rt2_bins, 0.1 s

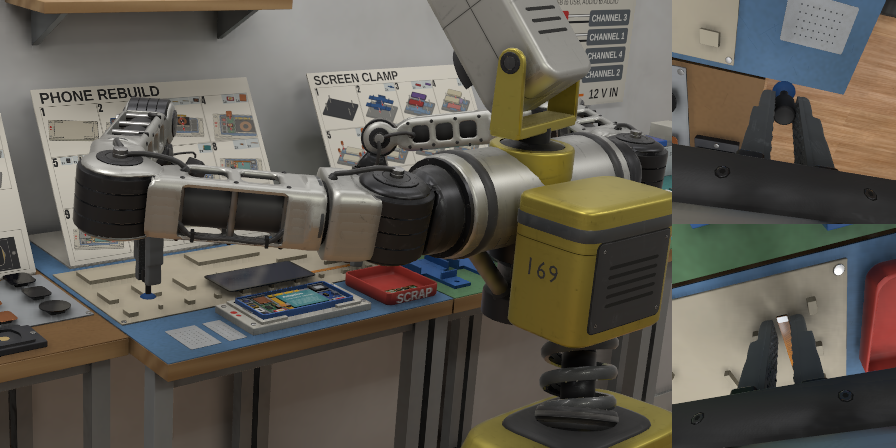R 516 -143 14, 1 20 -98, -100 4 0, 13. L 422 307 94, 0 0 -100, -100 4 0, 16. Base. Camera -825 1048 602, 73 -62 -28, -64 -77 6

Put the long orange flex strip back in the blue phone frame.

0 128 128 128 128 128 128 255 128 128 128 128 128 128 255 128 128 128
